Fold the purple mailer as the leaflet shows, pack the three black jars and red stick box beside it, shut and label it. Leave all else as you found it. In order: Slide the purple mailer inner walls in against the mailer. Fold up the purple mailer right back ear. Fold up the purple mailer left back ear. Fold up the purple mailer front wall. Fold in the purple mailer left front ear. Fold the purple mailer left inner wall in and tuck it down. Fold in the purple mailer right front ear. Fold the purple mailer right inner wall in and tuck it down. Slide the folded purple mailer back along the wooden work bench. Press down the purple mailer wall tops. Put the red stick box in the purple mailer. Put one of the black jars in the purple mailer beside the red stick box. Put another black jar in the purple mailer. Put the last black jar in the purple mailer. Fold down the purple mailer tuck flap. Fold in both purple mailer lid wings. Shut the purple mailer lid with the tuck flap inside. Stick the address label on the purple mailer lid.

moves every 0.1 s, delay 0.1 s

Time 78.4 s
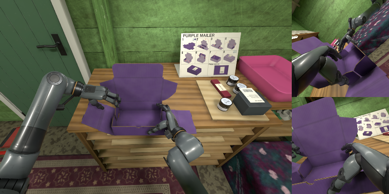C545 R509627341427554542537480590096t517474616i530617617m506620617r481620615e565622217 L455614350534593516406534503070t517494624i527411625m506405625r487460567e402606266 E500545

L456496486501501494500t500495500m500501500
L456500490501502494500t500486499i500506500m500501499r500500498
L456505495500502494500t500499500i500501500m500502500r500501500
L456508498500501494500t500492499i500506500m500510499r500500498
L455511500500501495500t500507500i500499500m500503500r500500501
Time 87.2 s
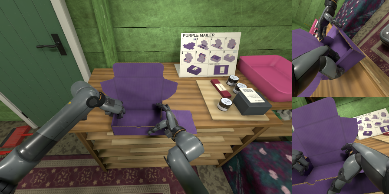C545 R509626341427554542537480591096t517473616i530617617m506619617r481619615e565622217 L460631348491596525400492496005t517463622i525442623m506442624r486457557e396601265 E500545

R500498500500500500500 L499505501
L500508500500501497500
L500510500t502492498i500503499m500505498
L500512500
L499514500i500502499m500504499
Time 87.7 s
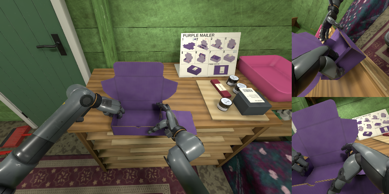C545 R509625341427554542537480591096t517473616i530617617m506619617r481617616e565622217 L460632348501597526400502498005t517464623i524443623m506442623r486457557e396603263 E500545

L499514500m500503499
R499502501i500503498m500502498r500504496 L499516500t501490497i500499500
Rr499505495 L499516500
L499516500
hold
